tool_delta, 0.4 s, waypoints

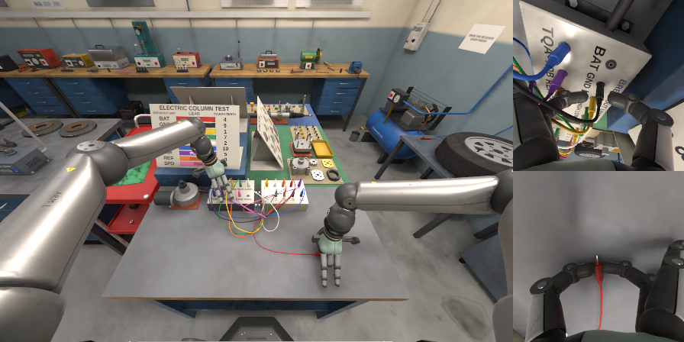R 247 684 244, 0 100 -10, -1 -10 -100, 9, tips 0 -15 129, 23 98 133, 0 12 131, -23 103 129. L -150 605 535, 26 97 1, -25 5 97, 25, tips 0 21 130, 23 -102 130, 0 -21 130, -23 -101 131. Base. Head 0 44. Camera 685, 0 70 72, 100 0 0

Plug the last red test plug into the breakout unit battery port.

R500500498500500500491t500512492i500499500m500480486r500494505 L483498493500499502499t500500499i500498498m500501501r500497496 B500500500 E499500
